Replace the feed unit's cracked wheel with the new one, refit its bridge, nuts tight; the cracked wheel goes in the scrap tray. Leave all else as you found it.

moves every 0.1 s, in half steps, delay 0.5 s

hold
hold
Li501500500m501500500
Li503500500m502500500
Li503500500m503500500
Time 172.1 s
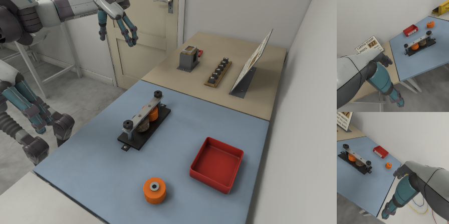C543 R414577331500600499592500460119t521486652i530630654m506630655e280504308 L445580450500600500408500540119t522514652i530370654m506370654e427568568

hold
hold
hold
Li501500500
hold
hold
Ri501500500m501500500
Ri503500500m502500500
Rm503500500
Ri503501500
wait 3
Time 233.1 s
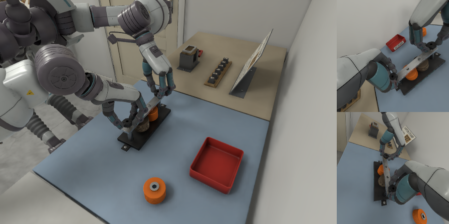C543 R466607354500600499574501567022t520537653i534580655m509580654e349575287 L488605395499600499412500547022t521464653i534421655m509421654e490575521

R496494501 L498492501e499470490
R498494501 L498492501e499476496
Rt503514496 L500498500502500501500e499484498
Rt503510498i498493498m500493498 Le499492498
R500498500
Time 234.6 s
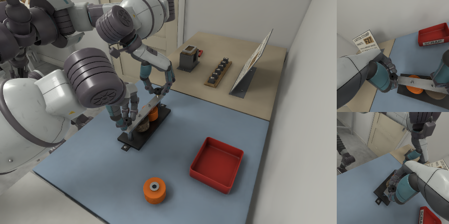C543 R467603353500600500525500597023t520536653i534579655m509579654e367586293 L489602395500600500400500491022t521464653i534421654m509421654e492561503

R552552471t501517495i499491497m500492497 L511554549e492524555
R528568483 L505566524e500532527
R512572492 L502570508e505534509
R503564497t503516496m499492497e498518499 L498562501e506530498
R498556501t503514496i499494498m499493497e489530499 L498554501e505526496
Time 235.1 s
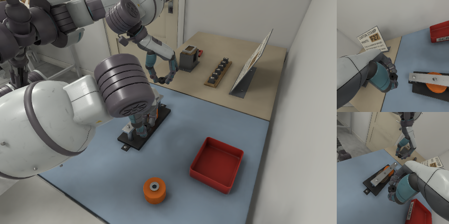C543 R485606344499600501524500597023t520536653i534579655m509579654e380585299 L493605415500600500400500490022t521464653i534421654m509421654e486549525

R498534501t503512497m499494498e492524500 L500534500e503514497
R498526501t502511498i499495499e494516500 L500522500
Rt502512497i499494499m500494498 L500508500
Rt502511498 L500502500
hold
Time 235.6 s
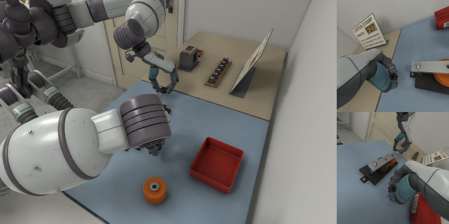C543 R489623342499600500524500597022t519536653i534579654m509579654e380592301 L493622418500600501400500491022t521464653i534421654m509421654e487558528

Rt501511497
Rt501509498i499496499m500496499 Lt501488497i498506499m500505498
Rt500503499i500499499m500499499 Lt500496499i499502499m500502499
Rt500499500i500501500m500501500 Lt500501500i500500499m500499500
Li501500500
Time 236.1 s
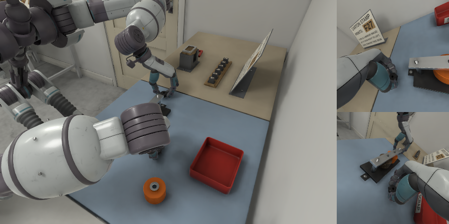C543 R489626342500600500524500597023t520536653i534579655m509579654e380594301 L493625418500600500400500491022t521464653i534421654m509421654e487559528

Rt500499500i500501500m500501500 Li500499500m500499500
Ri500501500m500501500 Lt500501500i500499500m500499500
Rt500497500i500503500m500503500 Lt500503500i500497500m500497500
Rt501494500i500507500m500506500 Lt500507500i500492500m500493500
Rt501493500i499507500m500507500 Lt500507500m500492500
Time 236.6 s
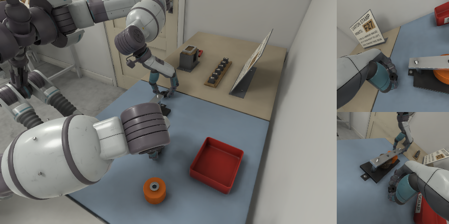C543 R489626342500600500524500597026t520534653i534580655m509580654e380594301 L493625418500600500400500491025t521466653i534420654m509420654e487559528

Rt501496500 Lt501504500i499495500m500495500
hold
Rt501500500
hold
hold
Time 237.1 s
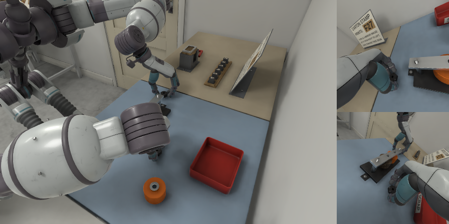C543 R489626342500600500524500597039t520528653i534588655m509587654e380594301 L493625418500600500400500491040t521472653i534412654m509412655e487559528

R500498500t500499500i500501500m500501500 L500498500t500501500i500499500m500499500
R500484500t500498500i500503500m500503500 L500484500t500503500i500497500m500498500
R500464500500504500500t500499500i500501500m500502500 L499464498i500498500m500498500
R494438500500516500500t500496500i500504500m500504500 L497438490500506500500
R484418496500532500500t500493500i500507500m500507500 L492418481500514500500e494462502
R474406491500550500500t501490500i500510500m500509500e443456465 L486410469500522500500e494452494
R462406486502566499500t501491500i500509500m500508500e424452458 L479414452500530500500e497456482
R447424483502578499500i500505500m500505500e398458454 L473438433500534500500e503468461
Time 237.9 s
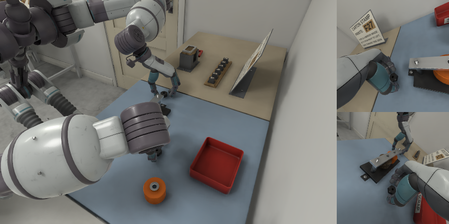C543 R489624342500600500525500597044t521526653i534590655m509590654e380592300 L494623418500600501400500491044t521474653i534410655m509410655e487558528

R432452477502586499500t500497500 L468464418500534500500e508478443
R422480472500590500500 L465486408500532500500e512488436
R416496471500590500500 L464498404498532501500e511498428
R414504472502588499500 L465506406498532501500e510502432
R419502475502584499500 L467504412498530501500e507498433
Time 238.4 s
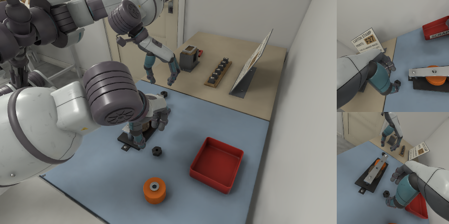C543 R481600339499600500569501572066t522515653i534602655m509601655e364581291 L489600407500600500401500513046t521475653i534409655m509409655e486547524

R435504478500568500500 L472504429498524501500
R455502484500548500500 L482502449498518501500
R477502492501526502500 L492504475498510501500
R493502498501510502500 L500502492
R501500502
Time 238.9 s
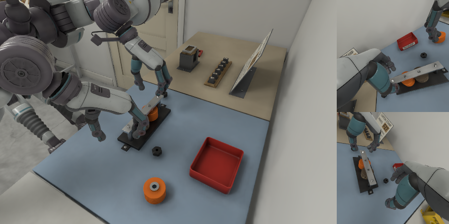C543 R461597332500600500600500505067t521514653i534602655m509602655e334575284 L481599384500600501408500539046t521475653i534409655m509409655e489545504

hold
Lt500498500i500501500m500501500
L500508500499500498500t500499500i500501500
L500518500496500495500t500493499i500503500m500503499
L500530500t500499500i500501500m500501500
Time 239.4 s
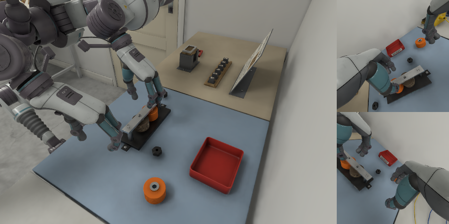C543 R453597329501600500597500474067t521514653i534602655m509602655e329574284 L477599375500600500413500549046t521475653i534409655m509409655e489546499

L500538500e503516495
Re502504499 L499538498t501490499i499505499m500505499e505510494
L499532498t500501500i500501500m500501500
L500528500t500498500i500501500m500501500
L502520499t499504501
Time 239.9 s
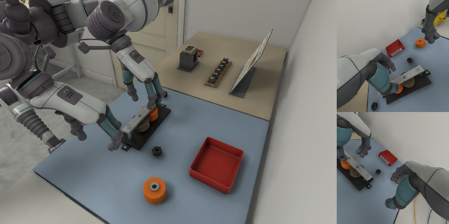C543 R453597329500600500597500474067t521514653i534602655m509602655e329574284 L477603375502600499413503549039t522471653i534411654m509411654e490548499

L500514500
L500506500
hold
Lt500498500
Lt500494500i500503500m500504500
